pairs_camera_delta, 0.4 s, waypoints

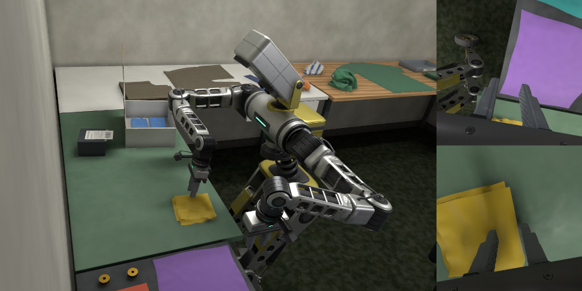R -100 173 1391, -27 88 40, -26 -47 84, 33. L 105 271 1020, -18 76 63, -92 10 -38, 31. Base. Camera 895, 11 -86 -50

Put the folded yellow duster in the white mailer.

R: position x=-2 y=+20 z=+11 rotation rx=+0.0 ry=-0.1 rz=+0.0 | L: position x=+0 y=+0 z=+0 | base forward=+0 left=+0 turn_left=+0.0
